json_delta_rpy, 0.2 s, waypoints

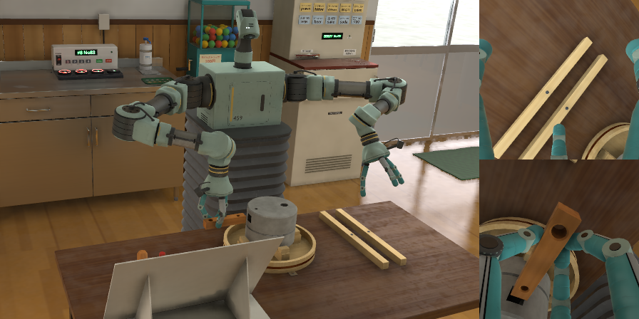R 445 -256 130, 5 -3 -100, -100 1 -5, 17, tips 0 -27 147, 10 7 143, -6 7 144. L 503 337 200, 56 15 -82, 81 -29 50, 142, tips 0 82 146, 71 -41 147, -71 -41 147. Base. Camera 1941 -907 958, -84 40 -36, 41 91 7

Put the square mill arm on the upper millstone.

{"right": {"position": {"x": -0.2, "y": 4.5, "z": 0.0}, "rotation": {"roll": -0.6, "pitch": -0.3, "yaw": -0.5}, "grip": 0.01, "thumb": {"thumb_x": 0.0, "thumb_y": 16.6, "thumb_z": -6.1}, "index": {"index_x": 2.7, "index_y": -8.8, "index_z": -1.1}, "middle": {"middle_x": -1.2, "middle_y": -13.7, "middle_z": -3.5}}, "left": {"position": {"x": 0.0, "y": -0.2, "z": 0.1}, "rotation": {"roll": -0.2, "pitch": 0.4, "yaw": 0.1}, "grip": 0.99, "thumb": {"thumb_x": 0.0, "thumb_y": -0.9, "thumb_z": 0.3}, "middle": {"middle_x": 0.0, "middle_y": 1.6, "middle_z": 0.0}}, "base": {"forward": -0.1, "left": -0.1, "turn_left": 0.0}}
